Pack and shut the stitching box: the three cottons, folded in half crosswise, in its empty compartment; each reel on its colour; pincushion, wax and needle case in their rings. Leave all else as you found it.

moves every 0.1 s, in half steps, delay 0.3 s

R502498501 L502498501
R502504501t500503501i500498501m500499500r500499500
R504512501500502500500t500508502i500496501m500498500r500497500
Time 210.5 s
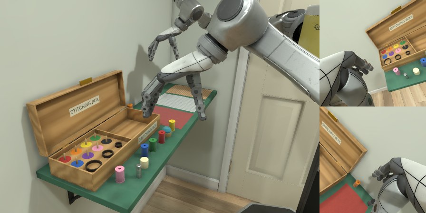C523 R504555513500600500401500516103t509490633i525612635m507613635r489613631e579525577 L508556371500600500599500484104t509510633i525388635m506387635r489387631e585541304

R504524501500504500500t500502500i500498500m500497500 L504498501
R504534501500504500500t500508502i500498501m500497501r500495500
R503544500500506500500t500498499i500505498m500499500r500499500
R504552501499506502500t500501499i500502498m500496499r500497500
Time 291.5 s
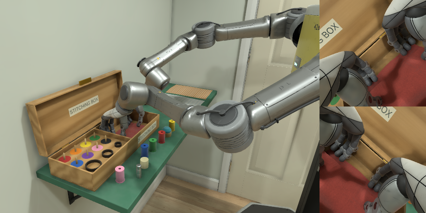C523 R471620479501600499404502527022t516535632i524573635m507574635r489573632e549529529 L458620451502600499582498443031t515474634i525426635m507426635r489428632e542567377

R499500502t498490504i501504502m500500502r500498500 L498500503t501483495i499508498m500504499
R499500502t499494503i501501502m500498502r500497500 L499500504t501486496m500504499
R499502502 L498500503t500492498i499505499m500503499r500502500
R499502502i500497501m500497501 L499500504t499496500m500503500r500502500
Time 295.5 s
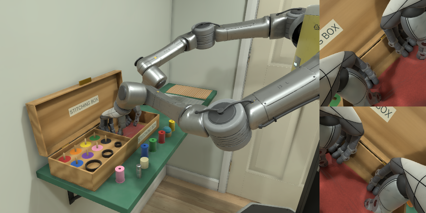C523 R469620480503600498404503527018t516534634i525568635m506567635r489568632e549530529 L456620452502600500582499443016t516466635i525433635m507433635r489433632e542567378

R500502503i500508501m501511501
Ri500506501m500509501
Rt500499500i500506501m500509501
hold
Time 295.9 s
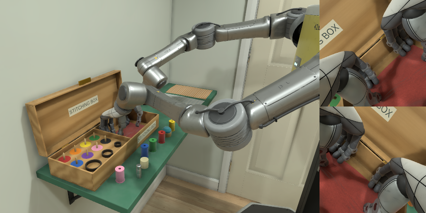C523 R469620479503600498404503527035t514524634i525576635m506575635r489579632e549530529 L456620452501600501582499443017t516466634i525433635m507433635r489433632e542567378

Ri501505501 Lt500499500
hold
R499500504
hold
Rm500507501
hold
R498502503t500501500i500502501m500503501r500498500
R498502503504502505500i500501500m500501500r500496500
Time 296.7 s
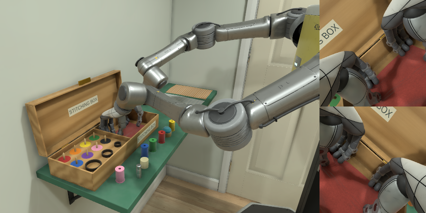C523 R470620479503600498404503527039t514523634i525579635m507579635r489579632e549530529 L456620452501600501582499443016t516466634i525433635m507433635r489433632e542567378

R498504503506502512500t500506499i500497500m500499500r500495500
R498502503506502512500t501512498i500494499m500497499r500496500
R498502503t502519496i499490498m500496499
R496502502t501515496i499492498m500496499r500498500
R496500502500500503500t500510498i500494499m500496500r500497500
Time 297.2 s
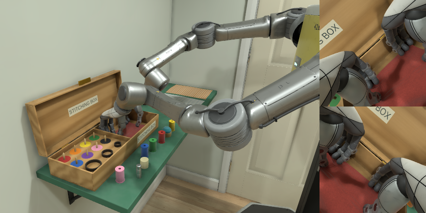C523 R469620479496600501404496528031t515528633i525576635m507576635r489574632e549529528 L456620452501600501582499443016t516466634i525433635m507433635r489433632e542567378

R498496503t499505499i500496500m500497500r500496500
R503498500500500500500t499503500i500496500m500498500r500496500 L503498500t500499499
Rt499504499i500496499m500497499r500496500
Rt499504499i500496499r500496500
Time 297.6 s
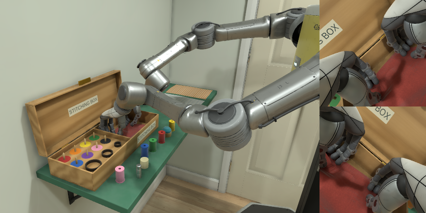C523 R468620480494600502404494528008t518544630i524567634m507569634r489570632e549529528 L456620452502600500582499443016t516466634i525433635m507433635r489433632e542567378

Rt499503500m500497500
Rt499502500i500498500 Lt500501500
Rt497484505i501508503m500503502r500505500 Lr500502500
R504496501m500504502 Lt500494498i499503499m500502499r500505500
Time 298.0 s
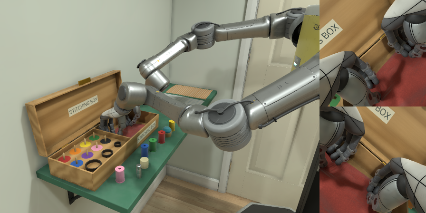C523 R468620480495600502404495528000t518548630i524562633m507566633r489565632e549529528 L456620452502600500582499443015t516465634i525433635m507433635r489433632e542567378

R508494503502498501500t497483503i500509501m500507501r500507500 Lt501487496i499506498m500504498
R511494506500496503500t498491501i500501500m500501500r500501500 Lt501486496i499507498m500504499
R512490507500494500500t498490501i500502500m500503500r500502500 Lt500491497
R511486508500494497500m500501500 Lt499495499m500502500r500501500
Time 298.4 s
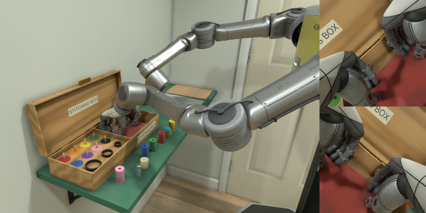C523 R468620480495600502404494528019t516534634i525570635m507570635r489571632e549529528 L456620452501600501582499443007t517459632i524437634m507435634r489437632e542567378

R511486506498498496500t499496500i500505500m500505500r500505500 Lt499497499i499503499m500502499r500502500
R510490503498500496500t500497499i500506500m500506500r500506500 Lt499497499
R507494500i500505500 Lt499496499i500504499m500502500r500502500
Rt500499500 Lt499496499
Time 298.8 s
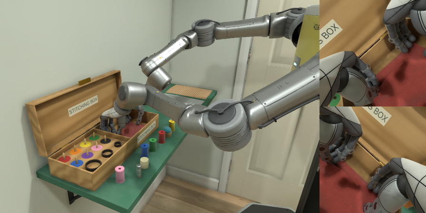C523 R470618481495600501403495524032t514525635i525573635m507573635r489574632e550527532 L456620452502600501582499443000t519451630i524440633m507438633r489438632e542567378

Lt499496499
Lt499496499i499505499m500502500r500501500
Lt499495499
Lt499495499r500502500
Lt500494498i499506498m500502500
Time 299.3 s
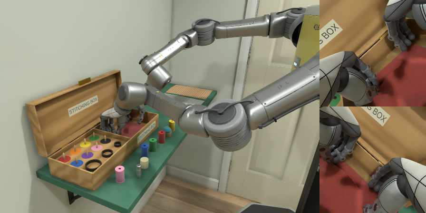C523 R471617481497600501403497525038t514523634i525578635m507578635r489578632e550526532 L456620452501600501582499443000t519451631i524440634m507441634r489441632e542567378

Lt500494498i499507498r500502500
Lt500494497
Lt500493497m500502499r500502500
Lt500493497
Lt500493497
L502496501500500503500t500493498i499507498
L502494501504500505500t500493498
L503494500506500509500t500493497
L501496498507500510500t500492497i499508497m499502500r500501500
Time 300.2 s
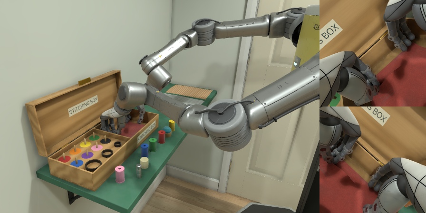C523 R471617481497600501403497525038t514523634i525578635m507578635r489578632e550526532 L456620452501600501582499443000t519451631i524441634m507443634r489444632e542567378

L501494498507498513500t499507503i500500501m500498502r500502500
L502494501506498509500t499504503i500503501m500502502r500504500
Lt500502502i500505500m500503501
L502498501t500501500i500504499m500501500r500498499
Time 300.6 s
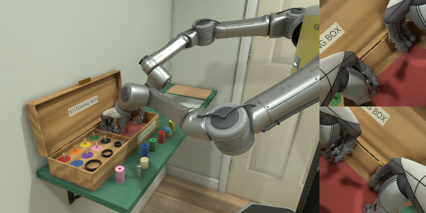C523 R471617481497600501403497525038t514523634i525578635m507578635r489578632e550526532 L456619452495600505582507443000t518451632i525441635m506443634r489445632e545570375

Lt501492498i499506498m500502499
L503496500t501487496i498508497m500504498r500497500
Lt501489496i499507497m500503498
R506498499 L503494500498502499500t501493497i499505498m500501499r500499500
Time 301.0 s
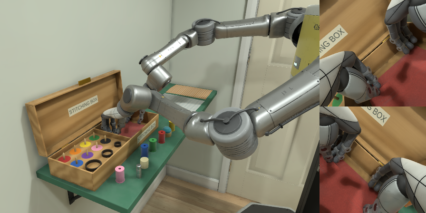C523 R471617481497600501403497525038t514523634i525578635m507578635r489578632e550526532 L455619453492599506582510444000t517456634i525444636m506444635r489447631e545571375

Rm500499500 L504494498t500497499i499503499
R504498498 L504494498497502498500t499504500i500497500m500496500r500496500
R505500496t500501500i500499500r500499500 L504494498497504498500i500497500m500498501r500498500
R506500495498500499500 L504492498497504498500t499505500i500496500m500495501r500496500
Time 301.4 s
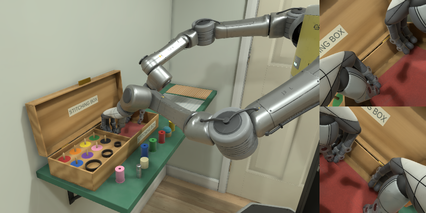C523 R471617481497600501403497524038t514523634i525578635m507578635r489578632e550526532 L455618452492600506582510443000t518454634i525444636m507445635r489444631e545570374

R507500498 Lt500502501i500499500m500498501r500498500
R507498498 L506498499497502498500t499504501i500497500m500495500r500495500
R507500498501500498500 Lt500501500i500499500m500499500r500499500
L506498499498500496500t499503500i500496500m500496500r500497500
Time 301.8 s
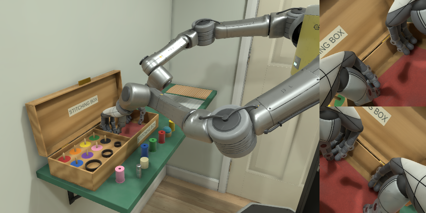C523 R472618480497600500403497525036t514524634i525577635m507577635r489578632e550526532 L456617452494600504581507442001t517458634i525440636m507441636r489441631e544569374

R504500498t500501500 Lt500501500i500499500m500501500r500501500
R504502498m500499500 L504498501498500499500t500503500i500497500m500497500r500497500
R506504499 L504500501497500498500t500500499i499500500m500500499r500499500
L504500501t500503500i500497500m500496500r500496500
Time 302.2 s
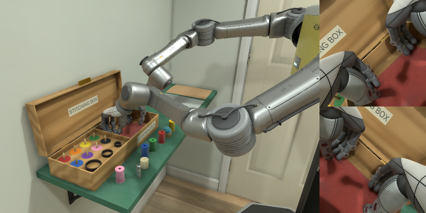C523 R472618480498600501403498525036t514524634i525577635m507577635r489577632e550526532 L457618451497600503581504441007t517461635i525437636m507437636r489437631e543568374

R503502500 L504500501t499506500i500494500m500494500r500494500
R503502500 L506504499t498509500i500491500m500491500r500491500
L504508498498500499500t498510500i500490500m500490500r500490500
Li500494500
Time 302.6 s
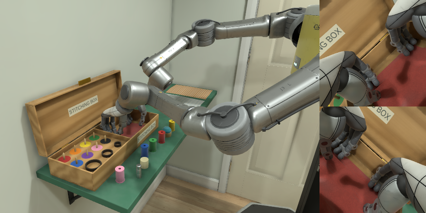C523 R473619479498600501403498525035t514525634i525577635m507576635r489577632e550527531 L457618451498600501581502441012t516463634i525435636m507435635r489434631e543568375

L502500501m500497500
Lt500501500
hold
hold
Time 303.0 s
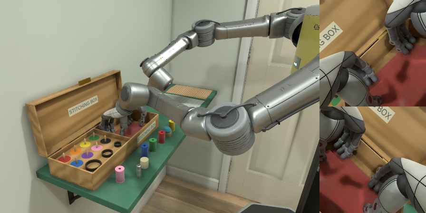C523 R473619479498600501403498525035t514525634i525577635m507576635r489577632e550527531 L457619451498600500581502441033t515474634i525425636m507424635r489424631e543568375

R503500500 L503498500
L503500500
L503502500
R502500501 L502502501
hold
L503502500
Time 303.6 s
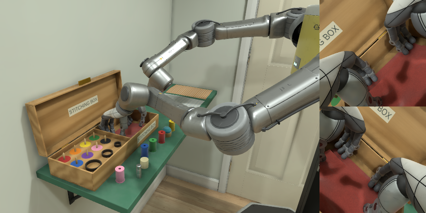C523 R473620479498600501403498525035t514525634i525577635m507576635r489577632e550527531 L457620451498600500581502441034t514474634i525425636m507424635r489423631e543568375

hold
R503500500
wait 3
R502502501498500496500t500499500 L502504501500500497500
R500502500496500492500 L502504501498500493500
